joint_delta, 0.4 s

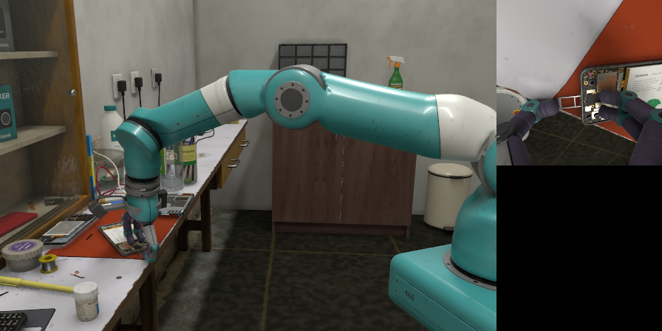R joints 38 70 43 -28 69 25, 502 -377 7, 5 -20 -98, 22 -95 21, 39, tips 0 -27 108, 10 26 110, -10 26 110. Torso joints 435. Camera 592 433 369, -34 -91 -25, -94 35 -1

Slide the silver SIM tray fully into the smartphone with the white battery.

R508531429487540474501t500500500i500500500m500500500
